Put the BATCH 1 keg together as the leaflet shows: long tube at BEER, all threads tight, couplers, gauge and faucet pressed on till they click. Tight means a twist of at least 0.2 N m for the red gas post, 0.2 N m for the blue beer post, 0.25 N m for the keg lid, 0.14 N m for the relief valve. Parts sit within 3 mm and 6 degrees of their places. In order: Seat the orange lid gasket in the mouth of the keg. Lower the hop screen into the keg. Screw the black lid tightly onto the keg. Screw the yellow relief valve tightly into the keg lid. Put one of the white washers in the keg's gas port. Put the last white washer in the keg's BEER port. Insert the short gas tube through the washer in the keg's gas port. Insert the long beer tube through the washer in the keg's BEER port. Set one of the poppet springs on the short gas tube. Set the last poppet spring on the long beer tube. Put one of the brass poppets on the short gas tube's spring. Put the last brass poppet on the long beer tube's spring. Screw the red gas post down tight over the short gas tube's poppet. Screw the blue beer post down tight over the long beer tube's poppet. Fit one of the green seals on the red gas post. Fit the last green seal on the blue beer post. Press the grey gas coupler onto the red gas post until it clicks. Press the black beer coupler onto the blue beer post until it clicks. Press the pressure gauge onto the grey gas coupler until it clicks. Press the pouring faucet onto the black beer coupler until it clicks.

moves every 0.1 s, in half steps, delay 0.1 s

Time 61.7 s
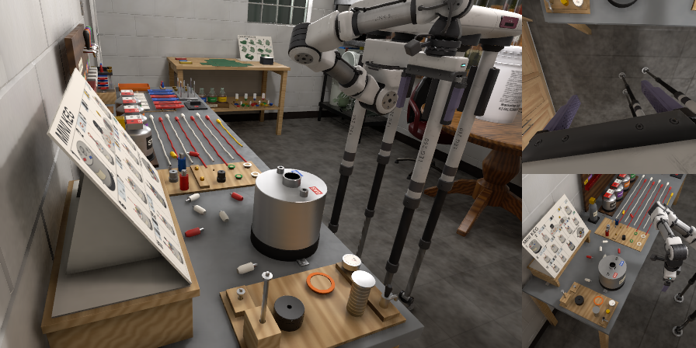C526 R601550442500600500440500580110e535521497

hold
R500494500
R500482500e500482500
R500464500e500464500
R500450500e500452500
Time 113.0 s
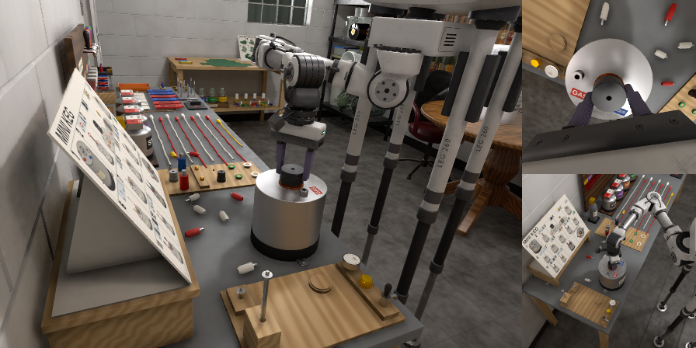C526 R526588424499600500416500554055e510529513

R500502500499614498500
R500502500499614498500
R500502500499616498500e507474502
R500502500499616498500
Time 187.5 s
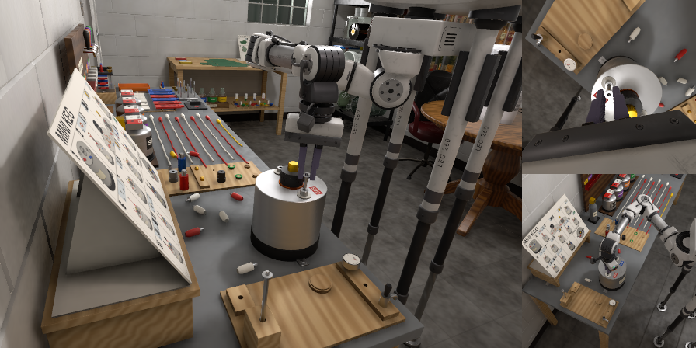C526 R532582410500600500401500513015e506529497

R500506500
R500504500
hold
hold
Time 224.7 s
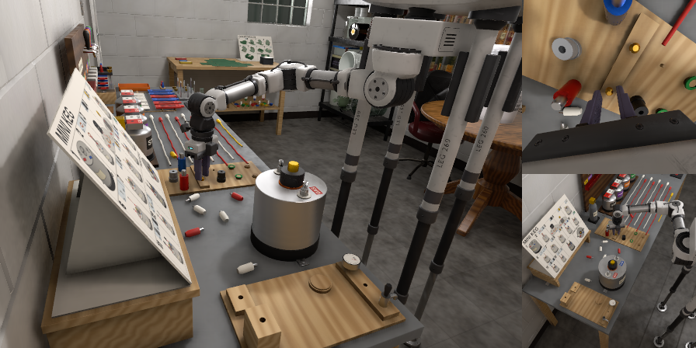C526 R464627491500600500546500589025e531552549

hold
hold
R500498500500500500497
hold
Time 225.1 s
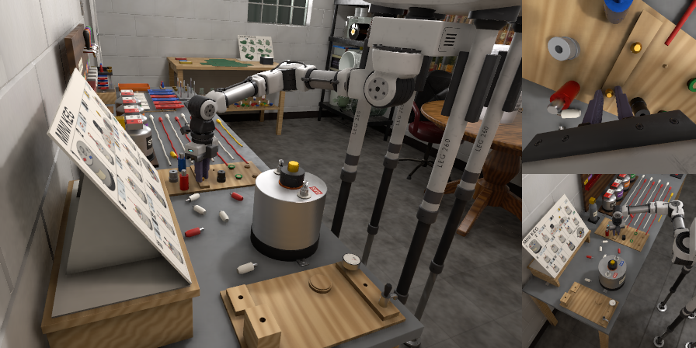C526 R464629491500600500546500589019e531552549

R500500500500500500497
hold
R500500500500500500497
hold
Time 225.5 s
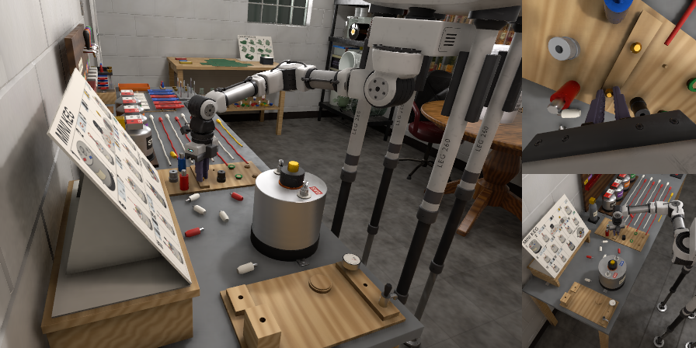C526 R464629491500600500546500589013e531552549

R500500500500500500497
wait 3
R500484500
R503468497
R515448484501496502500
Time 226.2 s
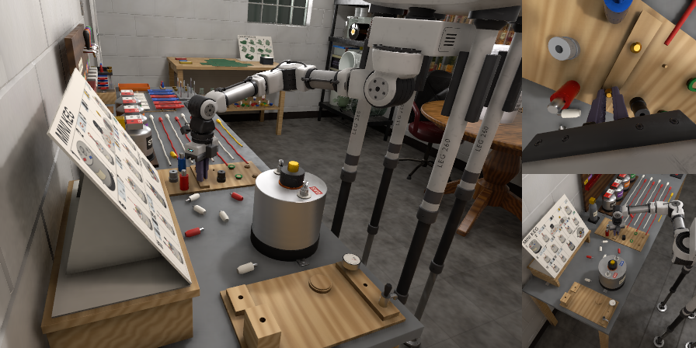C526 R464627491500600500546500589013e531551549

R529438467501490502500
R543432449500488500500e497460500
R551430440499488498500e495460497
R556432433500488500500
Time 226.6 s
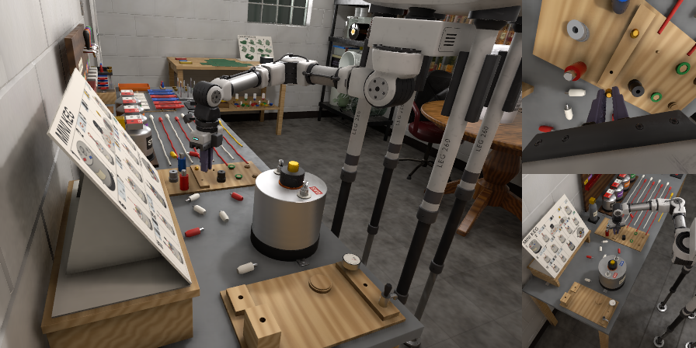C526 R469616485500600500542500591013e531546550

R559434431500488500500
R560440429500490500500e486468483
R560438429499490498500e482462476
R560440429500490497500e478464471
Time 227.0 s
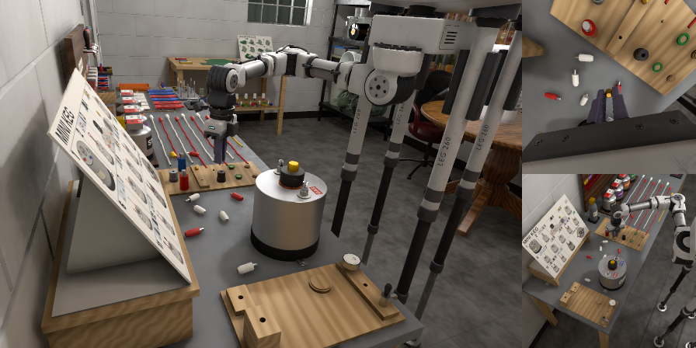C526 R482600469499600500534500594013e528536546

R562442428500490497500e477468470
R563444427500492500500e474470464
R563446427500492500500e472468455
R563448427500490500500e471468451
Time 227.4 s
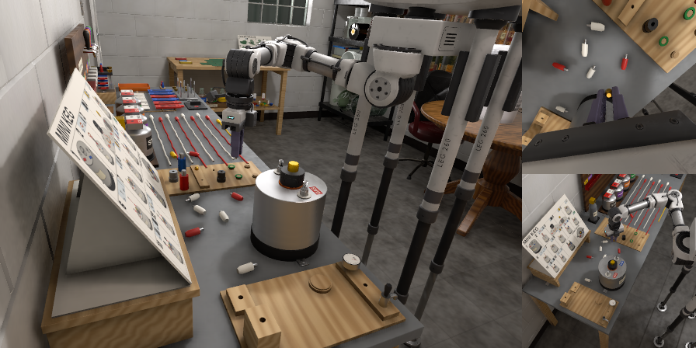C526 R493590456499600500528500596013e524531541

R565452425499490498500e470468444
R565454422499490498500e469470440
R565456422500490500500e470466431
R565460422500490500500e470470426
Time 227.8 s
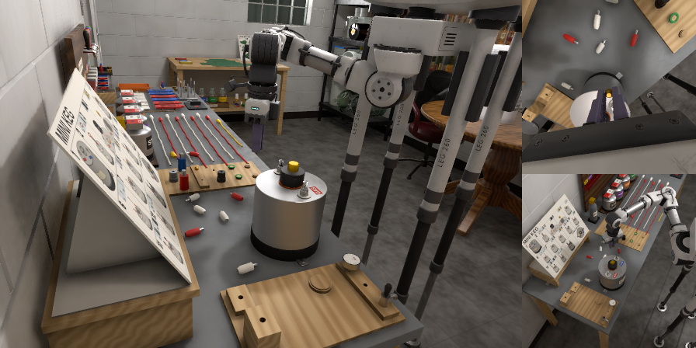C526 R506579440499600500521500598013e518525530

R567466421500490500500e472472421
R570474419500488497500e474476414
R570486419499486498500e477480409
R562510428499486498500e479494418
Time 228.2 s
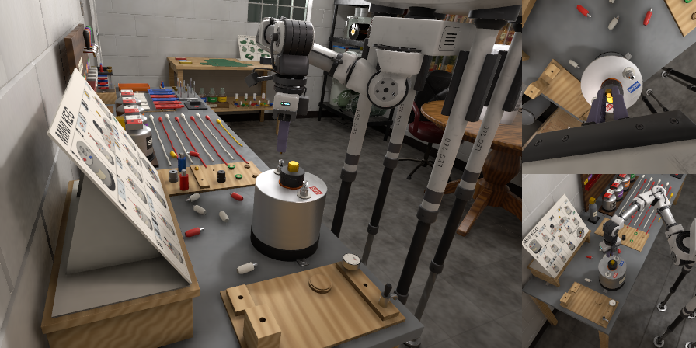C526 R522571421500600500512500599013e511517509

R550534441500486500500
R530544464
R513538484
R503522497
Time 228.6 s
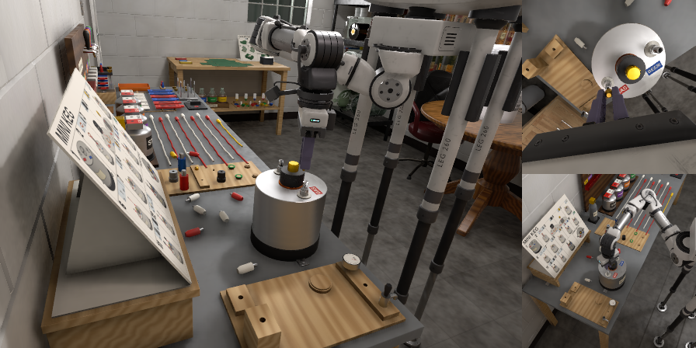C526 R530577411499600501505499600013e509519499

hold
hold
hold
hold
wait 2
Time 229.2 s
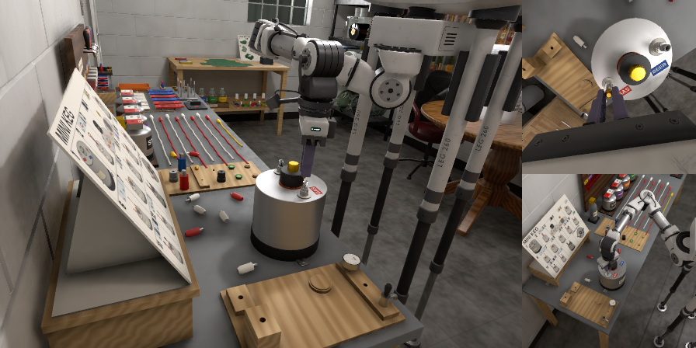C526 R531580411500600500505500600013e508520498

R504504499
R506510498
R506510498
R502508499
R500508500
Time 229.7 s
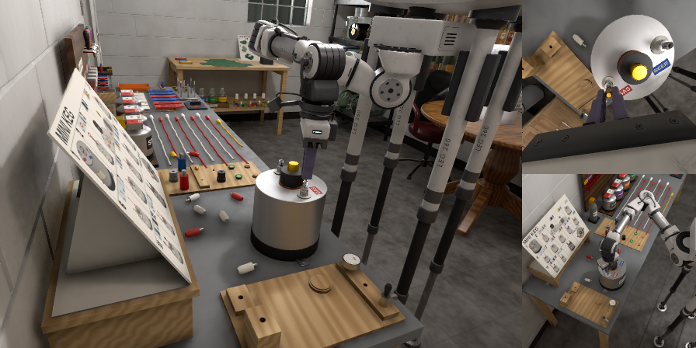C526 R532581410499600500505500600013e508521498

R500508500
hold
hold
hold
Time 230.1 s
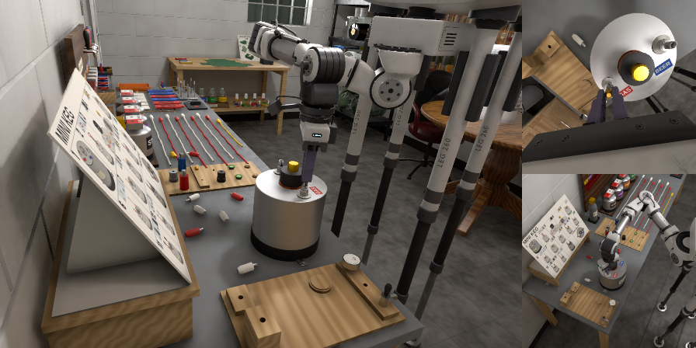C526 R532582410499600500505500600013e508521498

R500504500
R500508500
hold
hold
hold
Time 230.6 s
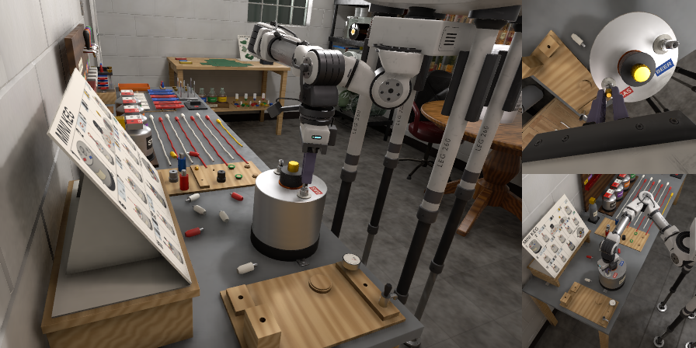C526 R532583410499600500505500600013e507522498

R500500500500500500510
hold
hold
hold
hold
